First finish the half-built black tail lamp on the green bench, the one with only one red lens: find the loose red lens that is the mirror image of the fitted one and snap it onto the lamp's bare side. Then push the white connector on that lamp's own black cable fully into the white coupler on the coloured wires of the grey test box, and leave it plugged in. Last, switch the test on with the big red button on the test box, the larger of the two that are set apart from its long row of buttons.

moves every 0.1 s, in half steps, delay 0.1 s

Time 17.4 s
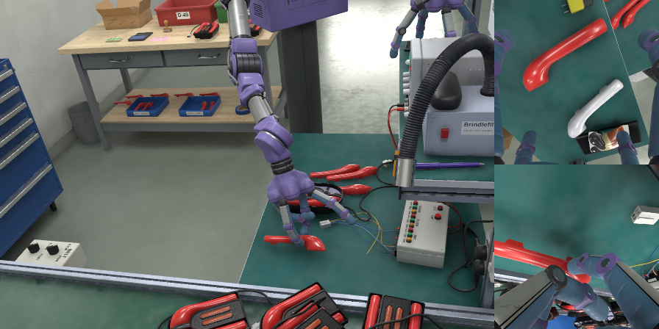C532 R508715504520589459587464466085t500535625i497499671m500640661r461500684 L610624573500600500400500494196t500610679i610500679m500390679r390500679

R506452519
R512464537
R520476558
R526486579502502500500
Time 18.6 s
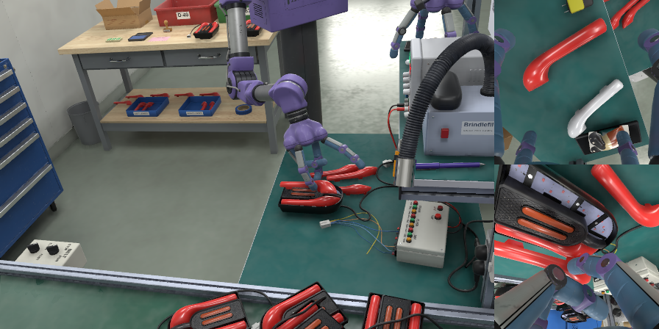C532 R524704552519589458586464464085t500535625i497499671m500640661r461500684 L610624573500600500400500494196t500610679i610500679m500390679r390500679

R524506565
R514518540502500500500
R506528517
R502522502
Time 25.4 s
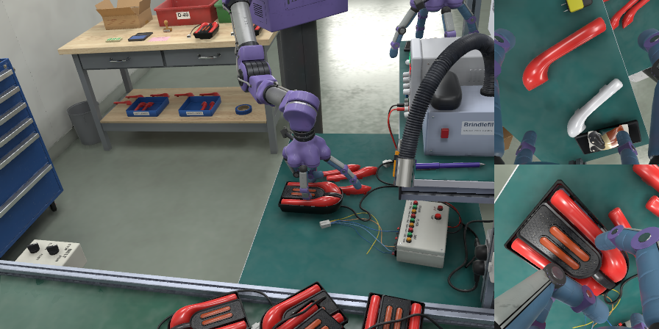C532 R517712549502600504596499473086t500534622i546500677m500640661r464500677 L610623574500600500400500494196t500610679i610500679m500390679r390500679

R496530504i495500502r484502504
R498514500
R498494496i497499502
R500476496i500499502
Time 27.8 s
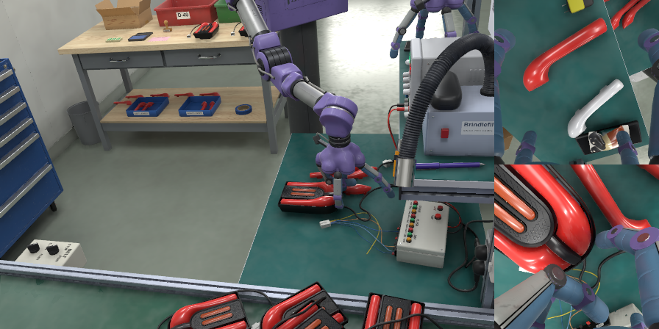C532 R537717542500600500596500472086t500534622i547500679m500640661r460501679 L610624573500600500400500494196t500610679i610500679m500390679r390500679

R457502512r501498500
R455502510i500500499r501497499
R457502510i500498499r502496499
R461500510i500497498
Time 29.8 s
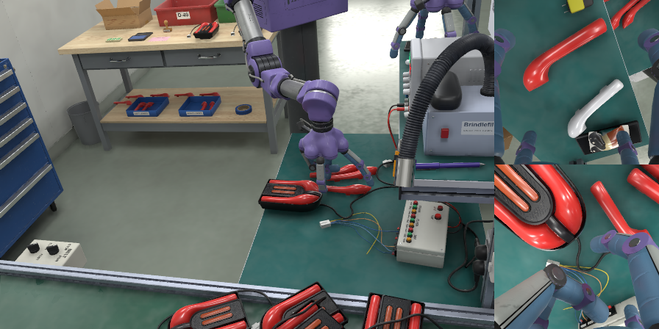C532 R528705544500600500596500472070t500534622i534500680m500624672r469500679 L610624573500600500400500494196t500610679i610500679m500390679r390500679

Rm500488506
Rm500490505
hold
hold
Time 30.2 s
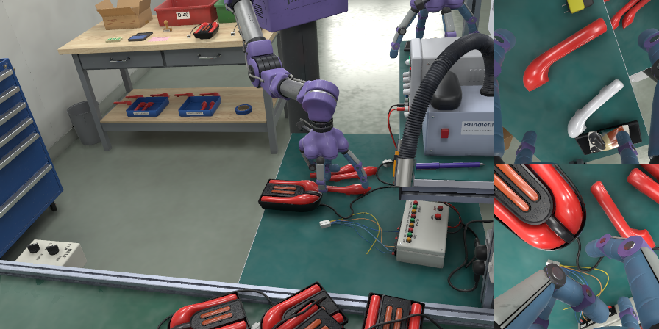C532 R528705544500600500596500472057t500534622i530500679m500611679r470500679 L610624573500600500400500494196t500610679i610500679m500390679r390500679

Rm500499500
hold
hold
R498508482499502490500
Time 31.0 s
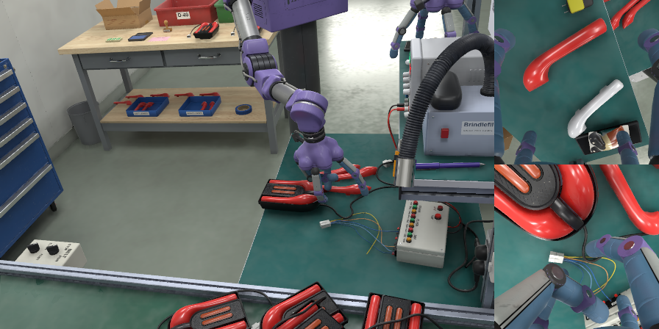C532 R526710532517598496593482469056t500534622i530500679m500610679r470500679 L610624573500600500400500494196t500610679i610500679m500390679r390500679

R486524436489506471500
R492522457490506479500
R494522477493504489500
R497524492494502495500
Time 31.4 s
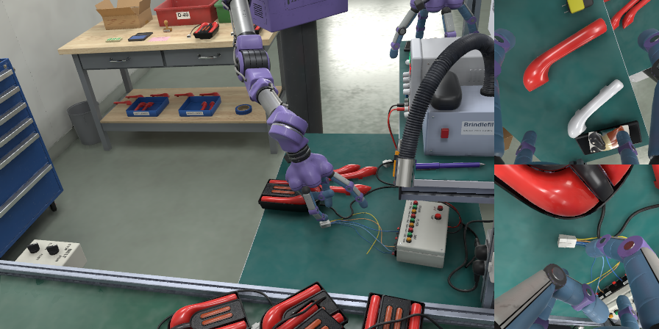C532 R525715523531594490589467467056t500534622i530500679m500610679r470500679 L610624573500600500400500494196t500610679i610500679m500390679r390500679

R498524496
R498518500
hold
hold
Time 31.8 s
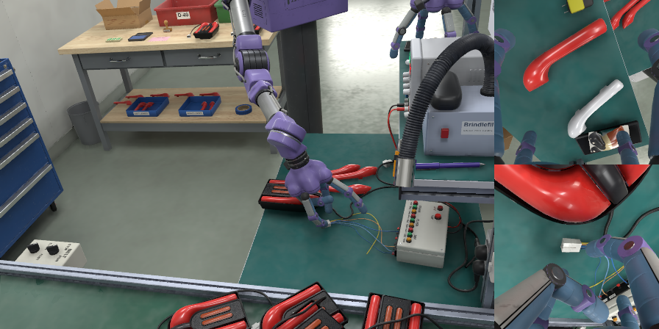C532 R524719523532594488588466468056t500534622i530500679m500610679r470500679 L610624573500600500400500494196t500610679i610500679m500390679r390500679

hold
R498514504500488502500
R497528506502478502500
R498530504502482502500
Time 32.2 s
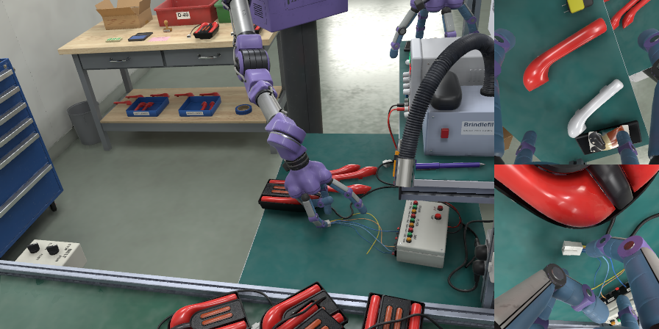C532 R524722523532594491591467475056t500534622i530500679m500610679r470500679 L610624573500600500400500494196t500610679i610500679m500390679r390500679

R500522502500492502500t500500501
R500514502t500501502
Rt500500501
Rt500500498
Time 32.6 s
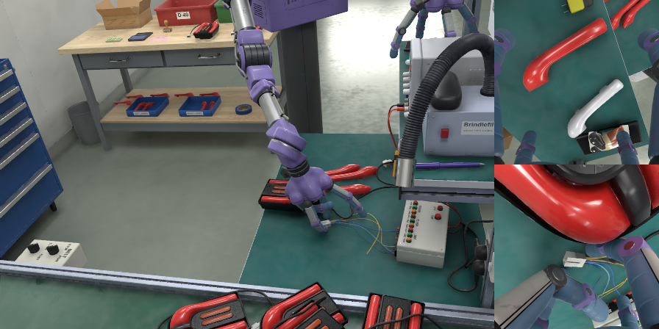C532 R524725524532595492592467478055t500535624i530500679m500610679r470500679 L610624573500600500400500494196t500610679i610500679m500390679r390500679

Rt500500498i499499500
Ri502499500r504500500
Ri496500500
Rt500500501
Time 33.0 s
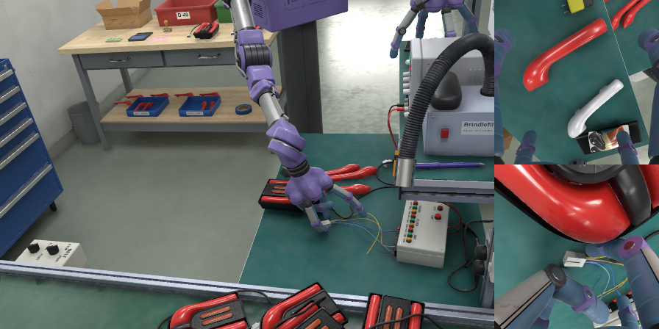C532 R524725524532595492592468478055t500535622i530500679m500610679r473500679 L610624573500600500400500494196t500610679i610500679m500390679r390500679

Rt500500503r504499500
Rt500500501r504499500
Rt500500499
Rr504499500
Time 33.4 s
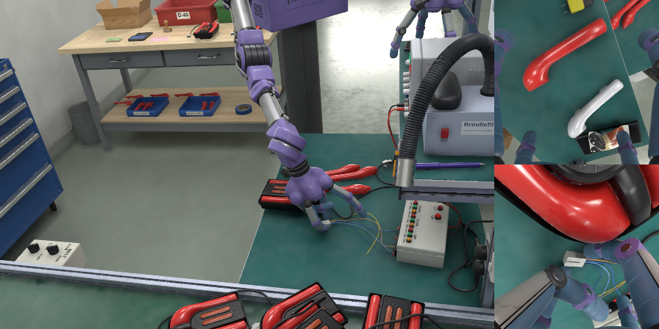C532 R524725524531595492592468478055t500535623i526500679m500610679r477500679 L610624573500600500400500494196t500610679i610500679m500390679r390500679

Rr504499500
Rr504499500
Rt500500501r504499500
Rt500500502r504500499
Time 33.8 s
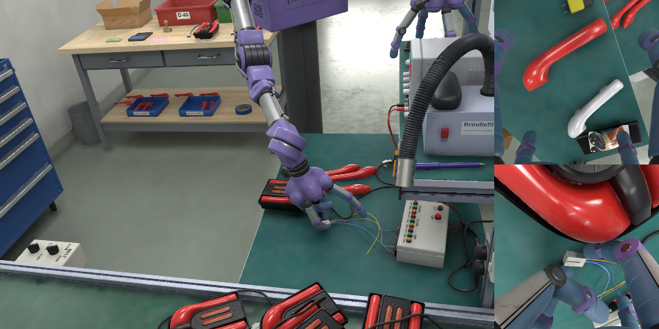C532 R524725524531595492592468478055t500535622i526500679m500610679r481500679 L610624573500600500400500494196t500610679i610500679m500390679r390500679

Rt500500501r504500500
Rt500500498r504500499
Rr504499500
Ri499500500r504499499
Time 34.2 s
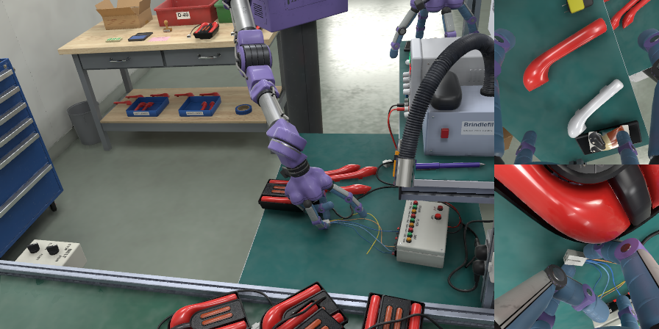C532 R524725524531595492592468478055t500535622i526500679m500610679r485500678 L610624573500600500400500494196t500610679i610500679m500390679r390500679

Rr504499499
Rt500500501r504500499
R500498498500504498500t500500503r505500499
R503496494500512498500t500500502r505501498
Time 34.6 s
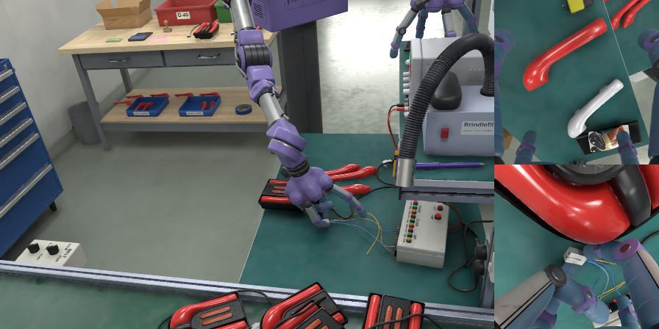C532 R524725524532594492592467477055t500535623i526501679m500610679r489499678 L610624573500600500400500494196t500610679i610500679m500390679r390500679

R507496493498526496500t500500499i498499500r507502496
R511496489497540492500r508502495
R511498487497548490500r508502495
R511498487497552490500r508501495
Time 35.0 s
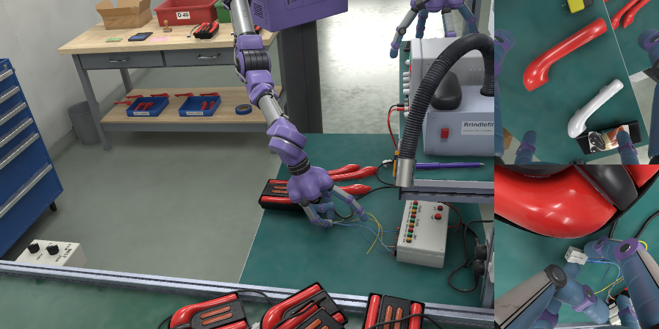C532 R526724521533593482581463454055t500535622i528500680m500610679r494501675 L610624573500600500400500494196t500610679i610500679m500390679r390500679

R511500487497552490500t500500501r508500495
R511500487495552489500t500500503r507499496
R511500487495552491500
R513500487497552492500
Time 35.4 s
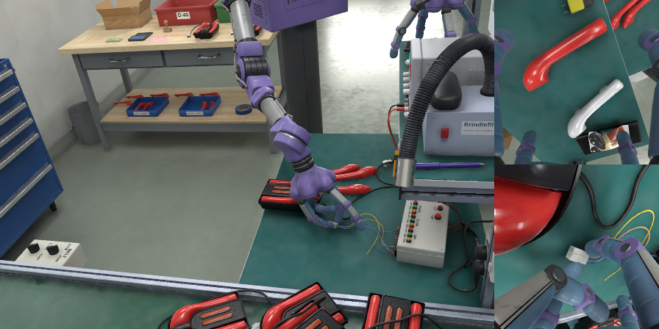C532 R528724518529590468555456428055t500535624i530500681m500610679r497500674 L610624573500600500400500494196t500610679i610500679m500390679r390500679

R514498485497552490500
R513498487497552490500
R511500489497552492500
R514498485495552491500
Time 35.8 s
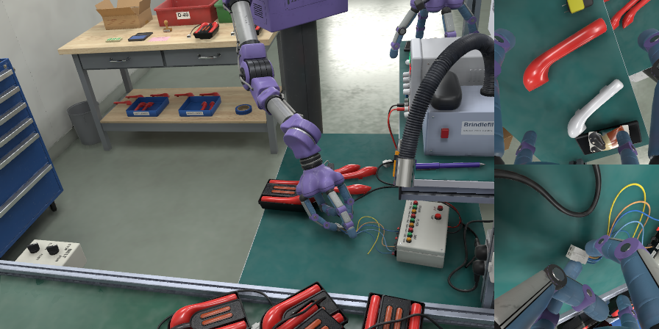C532 R530723514521588456520452414055t500535625i530500681m500610679r497500674 L610624573500600500400500494196t500610679i610500679m500390679r390500679

R516498485495552491500
R514498485497552492500
R514498485497552492500
R514500485497552492500
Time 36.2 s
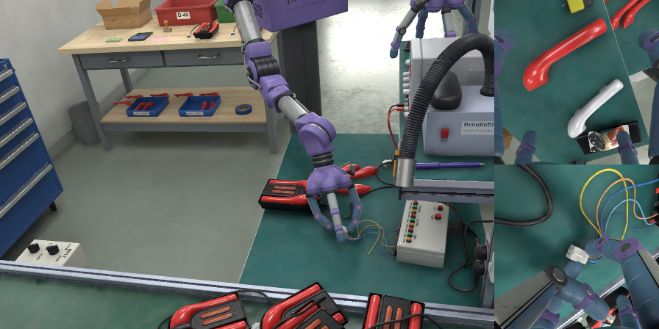C532 R532723511508585448483450415055t500535625i530500681m500610679r497500674 L610624573500600500400500494196t500610679i610500679m500390679r390500679

R515498487497552492500
R516498485497552492500
R513500487497544494500
R509504491496534496500
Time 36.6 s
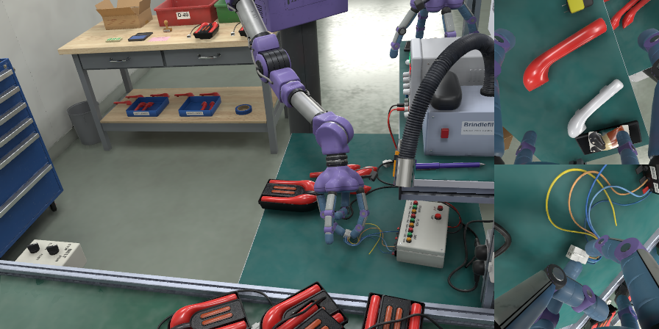C532 R535723508494584446451450428055t500535625i530500681m500610679r497500674 L610624573500600500400500494196t500610679i610500679m500390679r390500679

R504504496498520498500
hold
R500500500
hold
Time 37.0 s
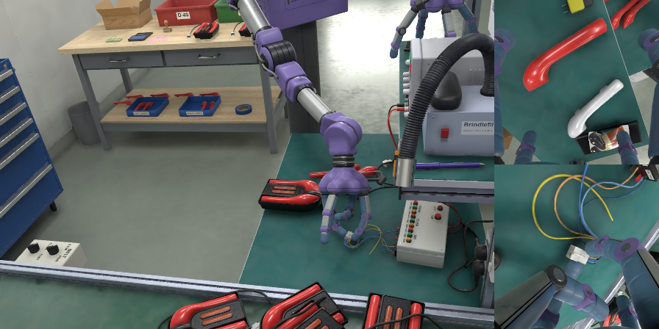C532 R535723507490584446444450433055t500535625i530500681m500610679r497500674 L610624573500600500400500494196t500610679i610500679m500390679r390500679

Rt500499497r500500501
Rr499500501
hold
hold
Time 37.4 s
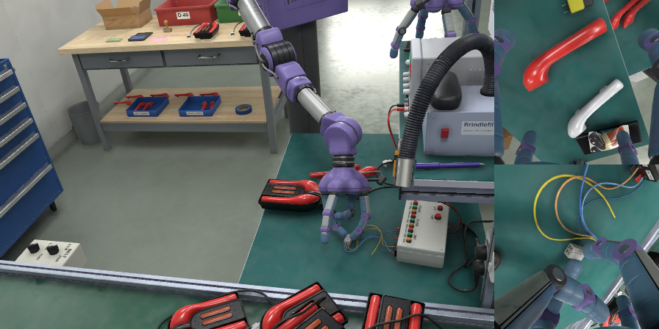C532 R535723507490584446445450433056t500534622i525500679m500610679r497500674 L610624573500600500400500494196t500610679i610500679m500390679r390500679

hold
Ri505500500r493500501
hold
Rr493500501
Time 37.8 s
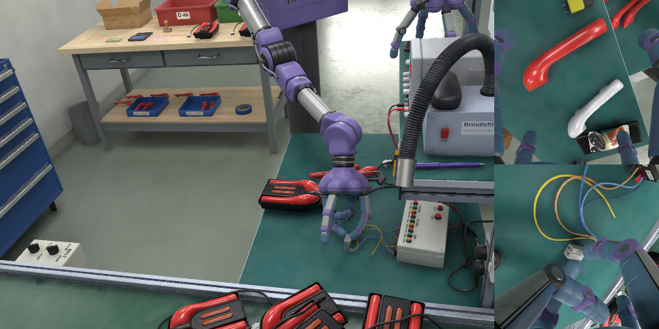C532 R535723507490584446445450433056t500534622i527500679m500610679r492500675 L610624573500600500400500494196t500610679i610500679m500390679r390500679

Rr493500501
Rr493500501
Rr493500500
Rr492500501
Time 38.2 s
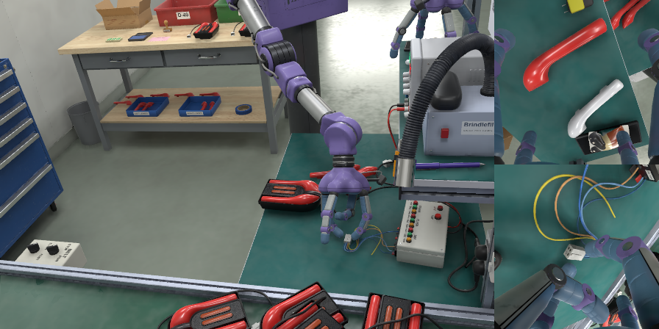C532 R535723507490584446445450433056t500534622i529500679m500610679r484500676 L610624573500600500400500494196t500610679i610500679m500390679r390500679

Rr491500502
Rr489500503
Rr491500502
hold
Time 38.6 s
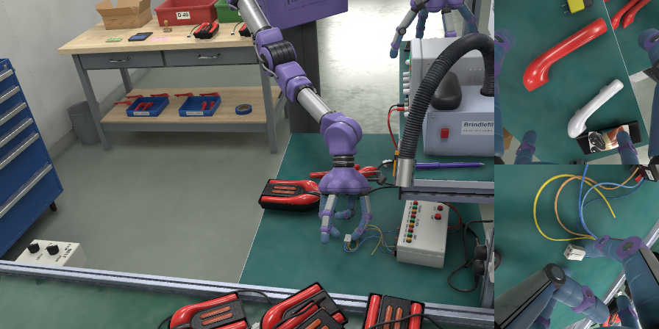C532 R535723507490584446445450433056t500534622i529500679m500610679r473500678 L610624573500600500400500494196t500610679i610500679m500390679r390500679

hold
R500480500
R502464502502496502500
R509470515503484514500
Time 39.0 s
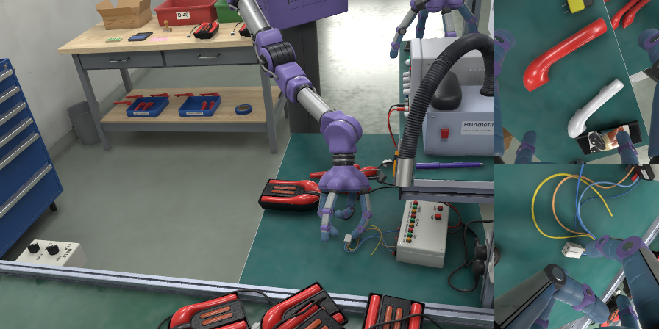C532 R535719507490584446446450432056t500534622i529500679m500610679r470500678 L610624573500600500400500494196t500610679i610500679m500390679r390500679

R515488526503472526500
R521500534507464535500
R521502534506460539500
R519506532506464537500
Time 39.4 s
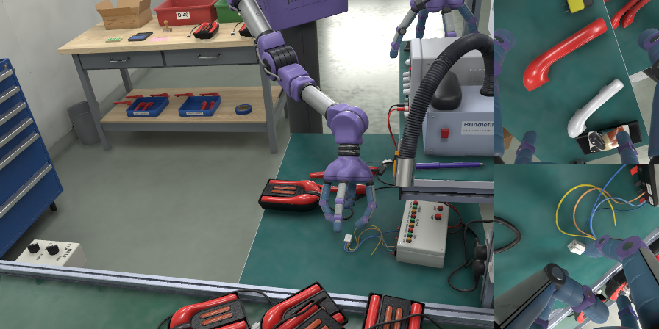C532 R539718513484583447477444420056t500534622i529500679m500610679r470500678 L610624573500600500400500494196t500610679i610500679m500390679r390500679

R515510528505470531500
R512514517502482518500
R507522511501492508500
R506522505
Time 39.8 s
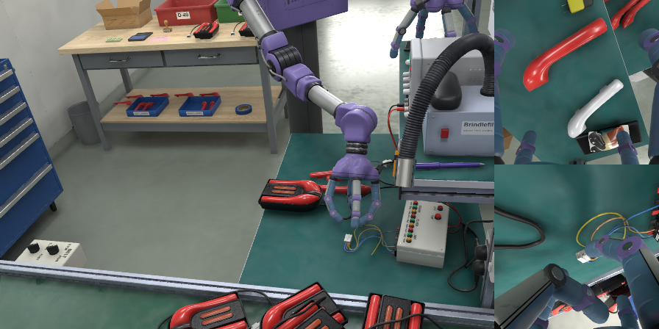C532 R542721517480582446498445417056t500534622i529500679m500610679r470500678 L610624573500600500400500494196t500610679i610500679m500390679r390500679

R508522503
R514514505
R519506510500498500500
R528502517500494500500i501500500
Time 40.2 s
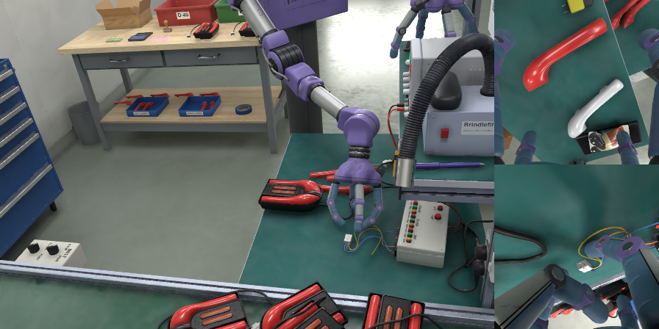C532 R544724519480582446498445417056t500534622i529500679m500610679r470500678 L610624573500600500400500494196t500610679i610500679m500390679r390500679

R534500520500492500500i502500500
R538500522500490500500i504499500
R538500522500488500500i503499500
R536500522500488500500i500499500
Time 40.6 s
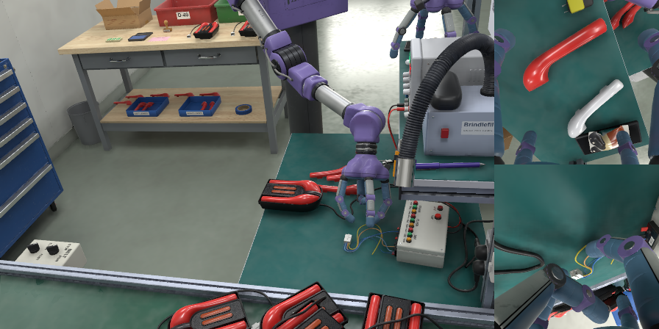C532 R552724523484582445505445417056t500534622i531500678m500610679r470500678 L610624573500600500400500494196t500610679i610500679m500390679r390500679

R532502519500490500500
R519502512
Ri500500501
hold
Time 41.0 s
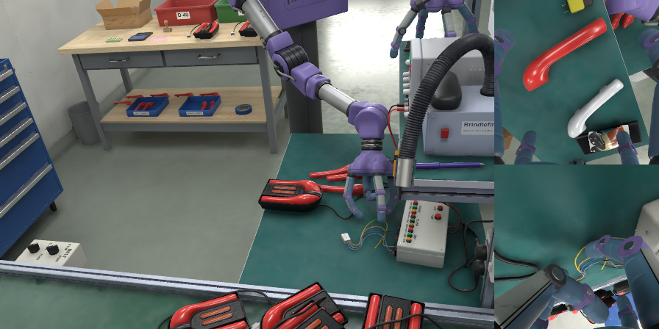C532 R557724525486582444508445417056t500534622i529500678m500610679r470500678 L610624573500600500400500494196t500610679i610500679m500390679r390500679

hold
R500484500
R500468500
R504462502500498498500
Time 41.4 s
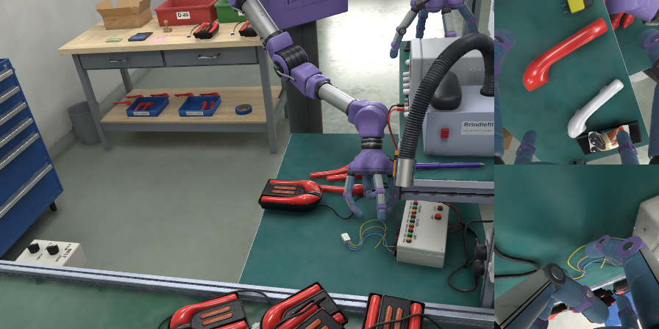C532 R557720525487582444508445417056t500534622i529500679m500610679r470500678 L610624573500600500400500494196t500610679i610500679m500390679r390500679

R509470507500494498500
R522480516501488494500
R539492528501478488500
R558504540500470482500
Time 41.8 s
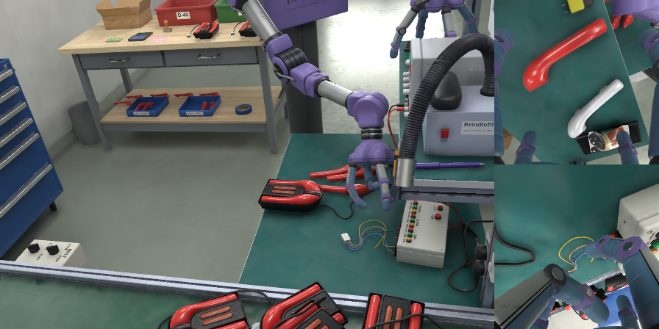C532 R562716529496583444513445418056t500534622i529500679m500610679r470500678 L610624573500600500400500494196t500610679i610500679m500390679r390500679

R574510544498464478500
R584514541498464476500
R589514535500464476500
R590510525496466479500
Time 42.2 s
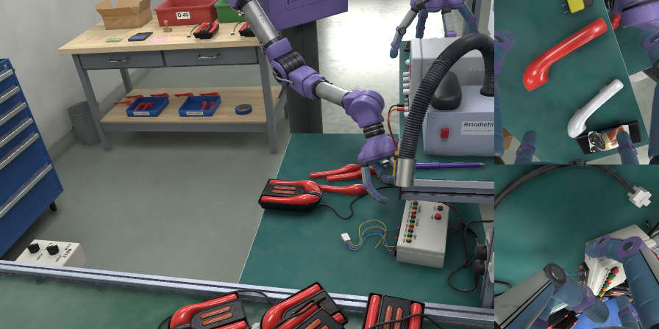C532 R581718537524580445525441423056t500534622i529500679m500610679r470500679 L610624573500600500400500494196t500610679i610500679m500390679r390500679

R591506517492470483500
R590500505485474490500
R585494493480476496500
R570492487480482500500
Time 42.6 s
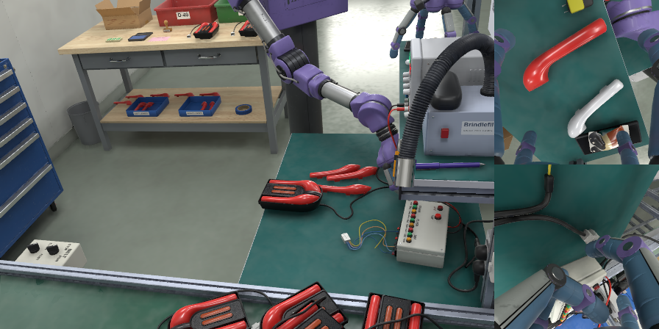C532 R600718538540573444535432436056t500534622i529500679m500610679r470500679 L610624573500600500400500494196t500610679i610500679m500390679r390500679

R549492489484488502500
R525496494
hold
R500500500
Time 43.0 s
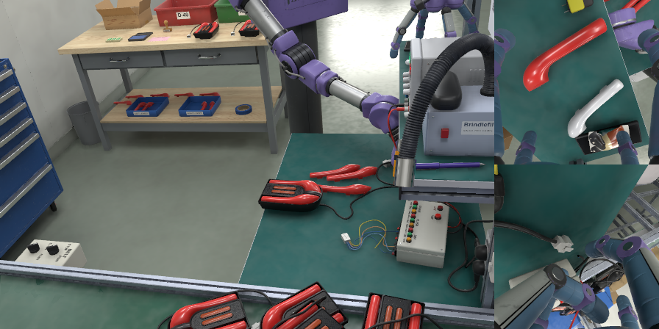C532 R607717536542569441539428443056t500534622i529500679m500610679r470500679 L610624573500600500400500494196t500610679i610500679m500390679r390500679

hold
R500502500
R500516500500502500500
R500530500500504502500t500500501
